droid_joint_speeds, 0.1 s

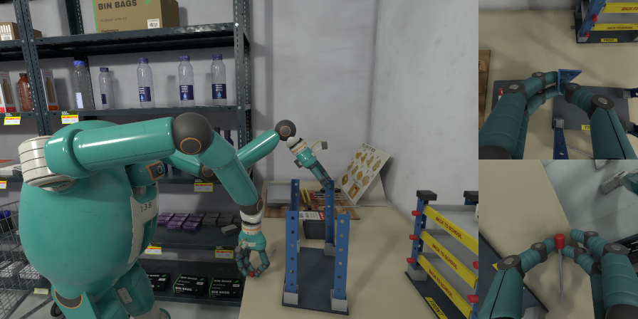R joints 112 21 -132 82 -55 35 85, 472 -36 16, 2 5 -100, -90 44 1, 13, tips 0 -12 145, 12 24 148, -12 11 147. L joints 78 -3 22 61 -12 -87 87, 724 106 255, 60 -8 -79, -14 -99 -1, 0, tips 0 6 144, 12 -6 145, -12 -6 146. Torso joints 480. Base. Camera 507 -781 539, -9 97 -21, 100 8 -3

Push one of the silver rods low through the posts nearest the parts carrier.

[0.00, 0.00, 0.00, 0.00, 0.00, 0.00, 0.00, 1.00, 0.000, 0.000, 0.000, 0.000, 0.000, 0.000, 0.000, 0.000, 0.000, 0.00, 0.00, 0.00, 0.00, 0.00, 0.00, 0.00, 1.00, 0.000, 0.000, 0.000, 0.000, 0.000, 0.000, 0.000, 0.000, 0.000, 0.000, 0.000, 0.000, 0.00]
